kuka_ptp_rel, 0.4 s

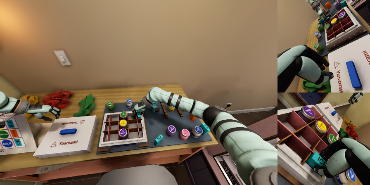R joints 54 37 -58 87 106 -68 -25, 459 -47 97, 0 1 -100, 1 100 1, 18, tips 13 23 104, 18 53 105, 4 54 105. L joints 75 98 -96 96 160 -57 -65, 411 416 203, 0 0 -100, -42 91 0, 15, tips 13 -25 104, 18 -53 106, 3 -54 105. Torso joints 331. Base. Camera 101 -7 646, 72 -8 -69, -10 -99 1

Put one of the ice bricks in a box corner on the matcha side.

R: PTP_REL {A1 1.23, A2 1.22, A3 0.29, A4 1.63, A5 1.20, A6 -1.03, A7 1.74}
R: GRIP(32.7)
R: SET_thumb({thumb_x -0.2, thumb_y -8.8, thumb_z 0.2})
R: SET_index({index_x 0.1, index_y 10.6, index_z 0.1})
R: SET_middle({middle_x 0.0, middle_y 10.0, middle_z 0.0})
L: GRIP(15.3)
